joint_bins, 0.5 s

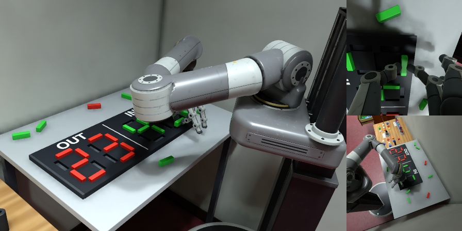R joints -44 101 -84 137 61 116 67, 365 -157 854, -3 1 -100, -94 34 3, 10, tips 0 -18 175, 30 95 176, 0 16 177, -30 108 170. Torso joints 800. Camera 154 883 1439, 20 -86 -48, -95 -28 11

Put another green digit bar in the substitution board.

128 131 132 126 133 128 129 0 128 128 128 128 128 128 128 128 128 128 128 128 128
